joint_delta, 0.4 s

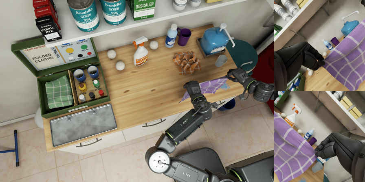R joints 109 42 -92 121 47 -73 79, 548 -74 1162, 43 7 -90, 89 15 44, 0, tips 10 32 105, 18 40 105, 2 41 105, -11 38 102, -24 40 92. L joints 108 55 -91 124 49 -66 69, 551 143 1161, 43 -8 -90, -89 16 -44, 0, tips 14 -28 104, 18 -40 105, 7 -41 106, -10 -39 103, -23 -39 91. Torso joints 721. Base. Camera 270 540 2077, 35 -12 -93, -30 -95 1

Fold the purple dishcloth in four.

R522501488501514505504501t505528487i498485493m503493496r500501500l500500500 L505504504504505500496500t502475489i498516492m497509495r500500500l500499500 B500500500
